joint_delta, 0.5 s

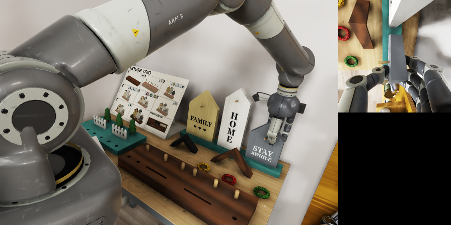R joints -2 56 -10 64 -4 63 -41, 800 -29 143, 13 3 -99, 96 24 14, 18, tips 0 -23 175, 30 19 178, 0 19 178, -30 19 178. Torso joints 801. Base. Camera 41 -315 492, 60 71 -38, 78 -62 8

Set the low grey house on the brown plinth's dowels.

R502446498543491513489486t500526488i500487495m500484494r500487495 B500500500
